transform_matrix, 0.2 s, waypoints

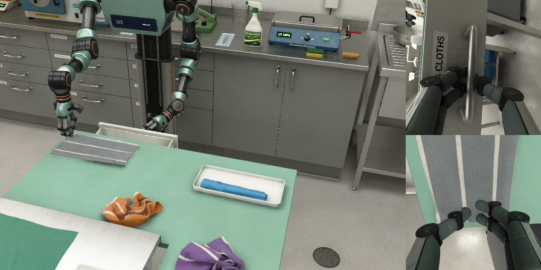R 648 -85 916, 5 4 -100, 100 1 5, 6, tips 0 -12 145, 12 11 147, -12 11 147. L 375 116 752, 85 -42 -31, -35 0 -94, 0, tips 0 1 143, 12 -8 146, -12 -2 144. Base. Camera 1935 838 1884, -81 -22 -55, -27 96 1
right matrix: -0.010 0.999 0.050 0.648 0.999 0.008 0.036 -0.085 0.035 0.051 -0.998 0.916; gripper: 0.006; thumb: 0.000 -0.012 0.145; index: 0.012 0.011 0.147; middle: -0.012 0.011 0.147
left matrix: -0.390 -0.345 0.853 0.375 -0.909 -0.004 -0.417 0.116 0.148 -0.938 -0.312 0.752; gripper: 0.000; thumb: 0.000 0.001 0.143; index: 0.012 -0.008 0.146; middle: -0.012 -0.002 0.144
base: 0.000 0.000 0.000

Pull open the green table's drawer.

right matrix: -0.006 0.998 0.063 0.647 0.999 0.004 0.038 -0.086 0.037 0.064 -0.997 0.917; thumb: 0.000 -0.012 0.146; middle: -0.012 0.012 0.147
left matrix: -0.407 -0.340 0.848 0.367 -0.901 -0.001 -0.433 0.115 0.148 -0.941 -0.306 0.754; thumb: 0.000 -0.019 0.130; index: 0.012 0.011 0.136; middle: -0.012 0.011 0.137
base: 0.000 0.000 -0.001
